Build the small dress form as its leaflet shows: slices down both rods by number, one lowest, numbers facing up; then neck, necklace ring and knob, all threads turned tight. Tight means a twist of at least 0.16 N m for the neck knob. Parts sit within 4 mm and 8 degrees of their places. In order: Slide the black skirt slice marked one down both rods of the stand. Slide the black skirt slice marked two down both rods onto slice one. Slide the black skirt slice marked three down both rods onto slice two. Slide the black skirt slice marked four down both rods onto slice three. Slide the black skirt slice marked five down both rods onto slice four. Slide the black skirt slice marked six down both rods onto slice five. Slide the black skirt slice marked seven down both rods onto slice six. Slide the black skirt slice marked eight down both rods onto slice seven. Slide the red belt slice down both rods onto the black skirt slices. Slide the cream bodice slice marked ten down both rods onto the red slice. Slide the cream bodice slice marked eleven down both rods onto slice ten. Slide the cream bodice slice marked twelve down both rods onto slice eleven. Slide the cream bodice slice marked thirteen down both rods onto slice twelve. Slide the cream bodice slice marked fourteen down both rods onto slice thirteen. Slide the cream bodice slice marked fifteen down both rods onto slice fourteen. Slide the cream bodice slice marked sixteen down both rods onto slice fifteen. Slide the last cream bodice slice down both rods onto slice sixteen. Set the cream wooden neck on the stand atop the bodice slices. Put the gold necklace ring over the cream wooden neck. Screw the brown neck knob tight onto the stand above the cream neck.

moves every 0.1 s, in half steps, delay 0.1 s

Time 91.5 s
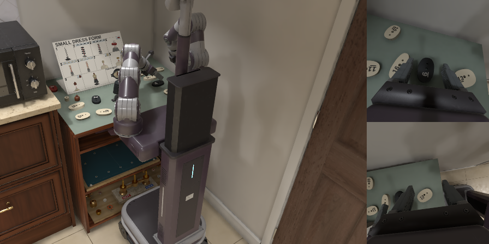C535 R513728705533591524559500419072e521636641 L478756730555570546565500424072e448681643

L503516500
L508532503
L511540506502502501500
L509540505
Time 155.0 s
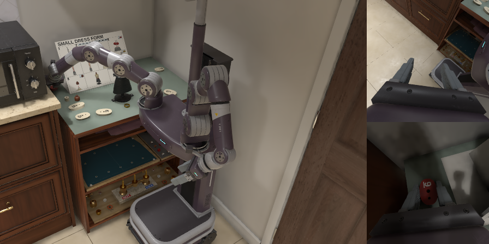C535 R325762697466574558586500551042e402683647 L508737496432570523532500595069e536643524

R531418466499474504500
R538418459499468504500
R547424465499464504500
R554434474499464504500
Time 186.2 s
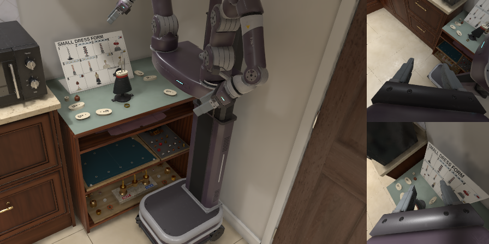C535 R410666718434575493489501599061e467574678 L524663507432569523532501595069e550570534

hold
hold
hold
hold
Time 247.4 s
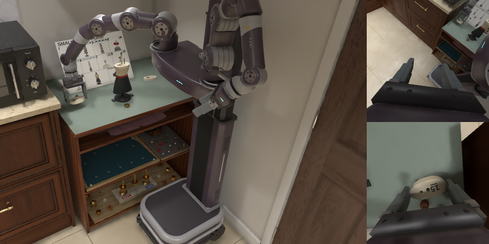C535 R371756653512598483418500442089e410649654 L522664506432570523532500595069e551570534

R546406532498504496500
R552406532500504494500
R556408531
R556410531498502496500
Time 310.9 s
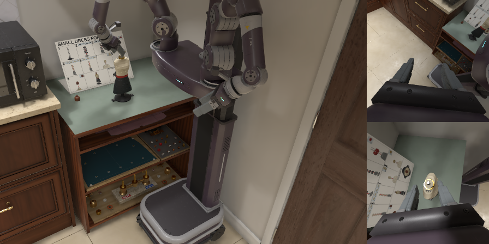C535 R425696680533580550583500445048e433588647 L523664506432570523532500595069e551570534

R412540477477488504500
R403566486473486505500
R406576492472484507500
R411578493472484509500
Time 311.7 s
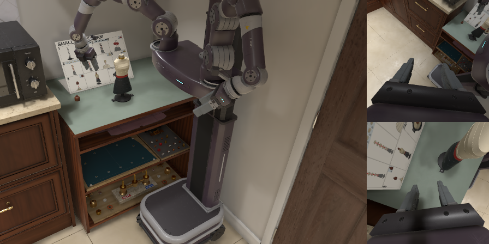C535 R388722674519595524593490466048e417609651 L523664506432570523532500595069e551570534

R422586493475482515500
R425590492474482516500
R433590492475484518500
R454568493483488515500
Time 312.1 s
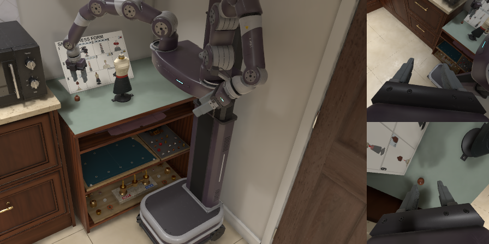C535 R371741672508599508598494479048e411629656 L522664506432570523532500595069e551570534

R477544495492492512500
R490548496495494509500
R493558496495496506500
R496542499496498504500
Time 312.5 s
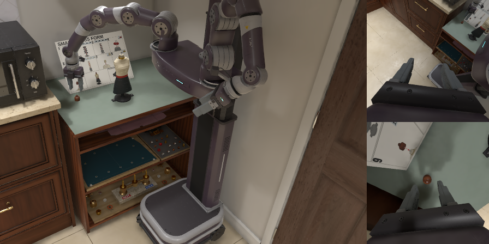C535 R366753671502600501599498485048e411643658 L522664506432570523532500595069e551570534

R500514500499500504500
hold
R503498500
hold
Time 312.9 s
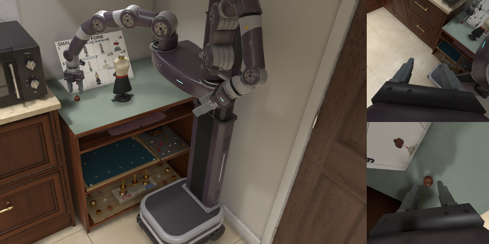C535 R366757671500600500599500486048e411649658 L522664506432570523532500595069e551570534

hold
hold
R501516501
R504532501
R506542500
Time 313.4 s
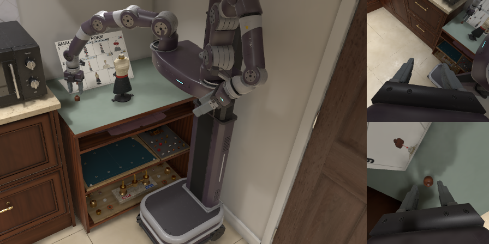C535 R365758671500600500599500486048e412650658 L522664506432570523532500595069e551570534

R504540501
R504532501
R501520501
R500508500
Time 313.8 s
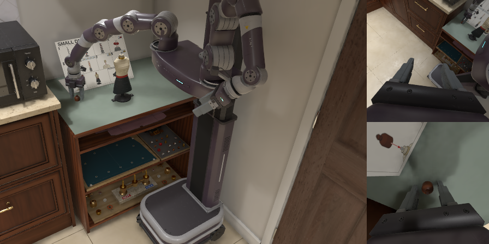C535 R366767671500600500599500486048e413660658 L522664506432570523532500595069e551570534

hold
hold
R503498500500500500460
R503498500500500500460
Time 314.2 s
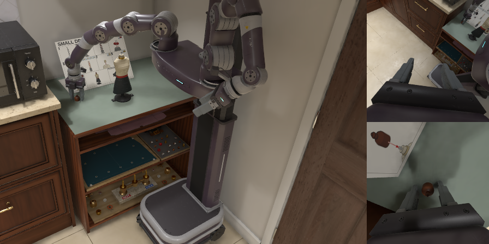C535 R366768671500600500599500486048e414662658 L522664506432570523532500595069e551570534

R501498501500500500470
hold
R501498499
hold
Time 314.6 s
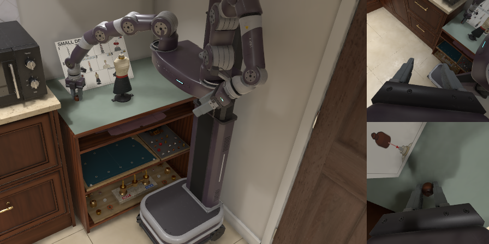C535 R366768671500600500599500486029e414662658 L522664506432570523532500595069e551570534

hold
hold
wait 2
R501478501
R503456500
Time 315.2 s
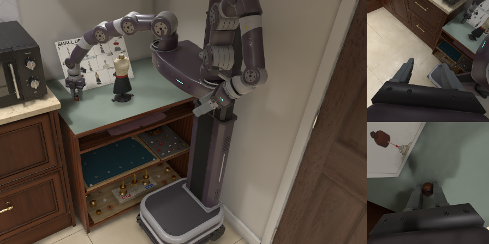C535 R366768671500600500599500486029e414662658 L522664506432570523532500595069e551570534

R509432503499496499500
R520420505498490496500
R533410509498486496500
R547406508498482496500
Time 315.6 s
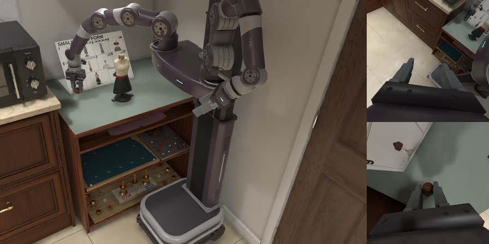C535 R368753672501600500600499490029e412646659 L522664506432570523532500595069e551570534

R557406510497480497500
R561408508497480497500
R564408508497480497500
R565410506497480497500
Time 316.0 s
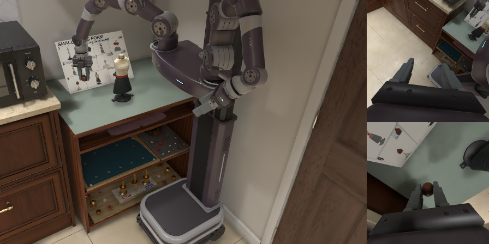C535 R380734674501600499600499505029e415622662 L522664506432570523532500595069e551570534

R567414505497480497500
R568416503499480499500
R569416505500480500500
R572418505500480500500
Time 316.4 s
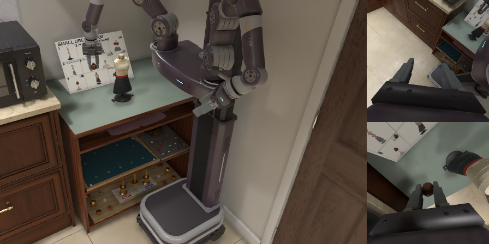C535 R394716675501600498598500519029e425602663 L522664506432570523532500595069e551570534

R575420505499482499500
R577424506499482499500
R581430510500480500500
R581440513503482500500
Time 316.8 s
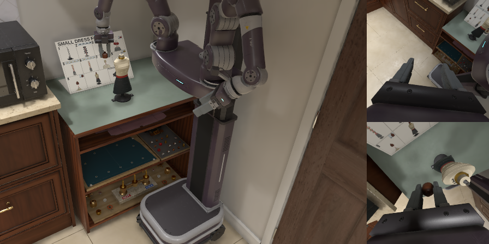C535 R410700676500600498595501533029e440585662 L523664506432570523532500595069e551570534

R563460509501488499500e547458494 Le500502500
R543478507501492499500
R541494511501492499500
R546502516501490499500
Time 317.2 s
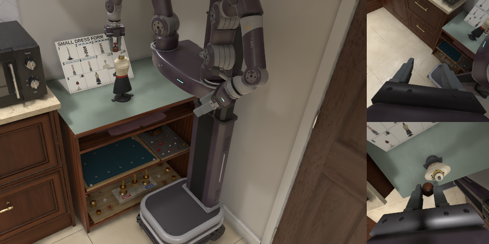C535 R422692679499600499591501541029e451575660 L523664506432570523532500595069e551570534

R533504512
hold
R503498500
hold
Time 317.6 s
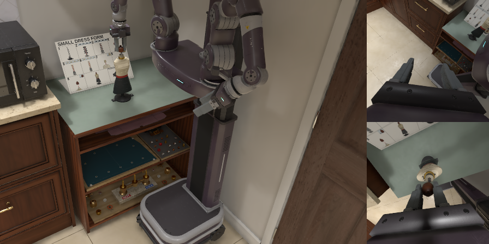C535 R428693681500600500590500544029e454575662 L523664506432570523532500595069e550570534

hold
hold
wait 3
R500502506e506508500 Le497508509
R500506514
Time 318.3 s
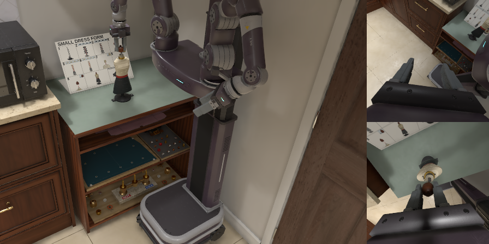C535 R428693681500600500590500544029e454574662 L523664506432570523532500595069e551570534

R502506516
R502504516
R502504510
R502504504
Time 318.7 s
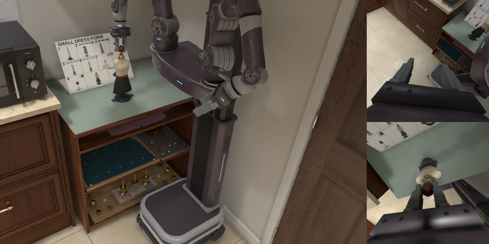C535 R428694684500600500590500544029e454576663 L523664506432570523532500595069e550571535

R500506500
R500508500
R500510500
R500510500
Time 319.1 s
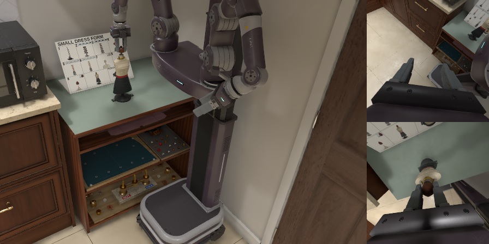C535 R428696684500600500590500544029e453577664 L523664506432570523532500595069e550571535

R500508500
R500506500
hold
R500502500
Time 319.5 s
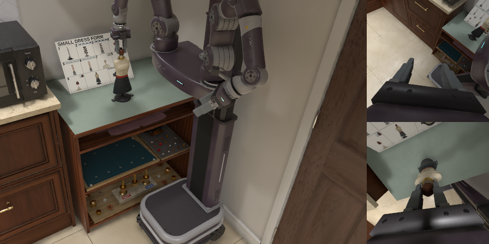C535 R428698684500600500590500544029e452579665 L523664506432570523532500595069e550571535

hold
hold
R500502500500544500500
R500502500500588500500
R500502500501608499500
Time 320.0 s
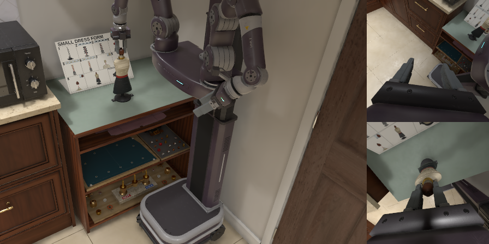C535 R428698684500600500594500533029e452579665 L523664506432570523532500595069e550571535

R500502500501608499500
R497502500500608500500
R497500500500608500500
R497500500501610499500
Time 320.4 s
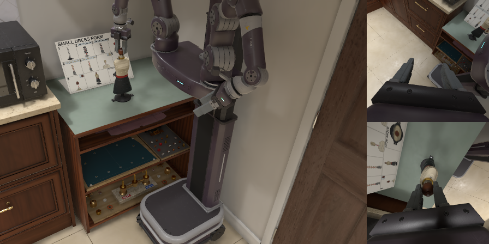C535 R428698684500600500590500456029e452579665 L523664506432570523532500595069e550571535

R496500502501610499500
R496500502500610500500
R496500502501608501500
R494500503501608501500
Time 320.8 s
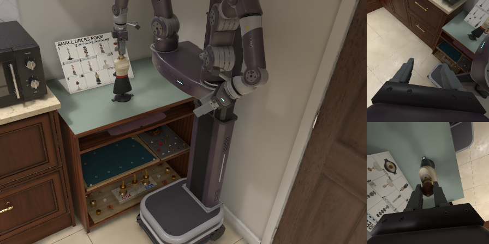C535 R429698684500600500531500405029e452579665 L523664505432570523532500595069e550571535

R494500503500608500500
R494500503501608499500
R495500506503610500500
R495500506501608501500
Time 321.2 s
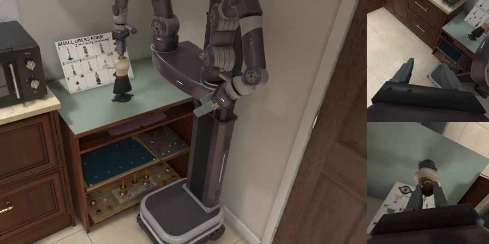C535 R429698684501600499454500411029e452579665 L523664505432570523532500595069e550571535

R495500506501608501500
R496500507503610500500
R496500507503608500500
R497500509503610500500
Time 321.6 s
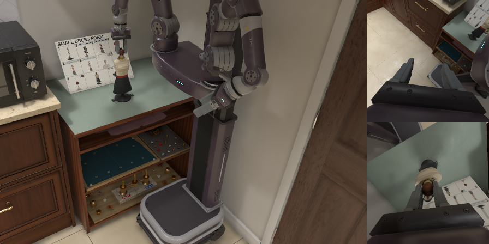C535 R428698683500600499404500471029e452579665 L523664505432570523532500595069e550571535

R497500509503610500500
R499500507503608500500
R499500507501608499500
R500500508501608499500
